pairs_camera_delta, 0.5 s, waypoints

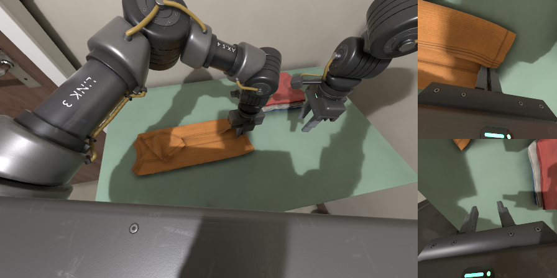R 300 -55 495, 0 51 86, 6 -86 51, 43. L 122 -23 614, -2 52 86, 98 -16 12, 5. Base. Camera 529, 0 -51 -86

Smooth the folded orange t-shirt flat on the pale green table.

R: position x=+0 y=+0 z=+0 | L: position x=-10 y=-12 z=-24 rotation rx=-0.1 ry=+0.4 rz=-0.2 grip=+2 | base forward=+0 left=+0 turn_left=+0.0
